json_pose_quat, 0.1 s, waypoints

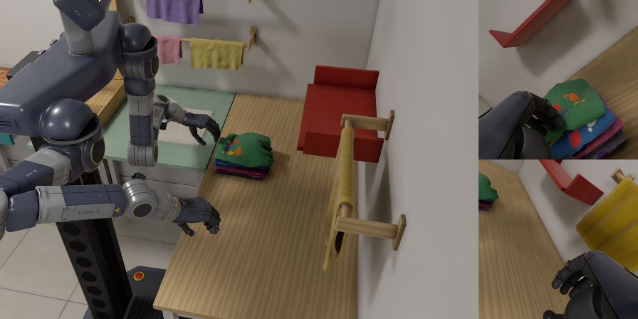R 358 -211 1113, 11 10 -99, 76 63 14, 30, tips 15 24 124, 21 69 125, 4 69 125, -13 70 122, -28 72 109. L 237 411 906, 45 0 -89, -89 1 -45, 40, tips 15 -19 124, 21 -74 125, 4 -74 125, -13 -75 122, -27 -77 109. Base. Camera 591 -945 1982, -13 75 -64, 99 17 0
{"right": {"position": [0.358, -0.211, 1.113], "rotation": [0.028, 0.423, 0.903, 0.066], "gripper": 0.030, "thumb": [0.015, 0.024, 0.124], "index": [0.021, 0.069, 0.125], "middle": [0.004, 0.069, 0.125], "ring": [-0.013, 0.070, 0.122], "little": [-0.028, 0.072, 0.109]}, "left": {"position": [0.237, 0.411, 0.906], "rotation": [0.164, -0.684, 0.691, -0.164], "gripper": 0.040, "thumb": [0.015, -0.019, 0.124], "index": [0.021, -0.074, 0.125], "middle": [0.004, -0.074, 0.125], "ring": [-0.013, -0.075, 0.122], "little": [-0.027, -0.077, 0.109]}, "base": [0.000, 0.000, 0.000]}

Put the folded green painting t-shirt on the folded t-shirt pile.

{"right": {"position": [0.358, -0.211, 1.112], "rotation": [0.028, 0.420, 0.905, 0.067], "thumb": [0.015, 0.025, 0.124], "index": [0.021, 0.069, 0.126]}, "left": {"position": [0.234, 0.411, 0.912], "rotation": [0.158, -0.682, 0.696, -0.158], "index": [0.021, -0.075, 0.125], "middle": [0.004, -0.075, 0.125], "ring": [-0.013, -0.074, 0.122], "little": [-0.027, -0.076, 0.110]}}
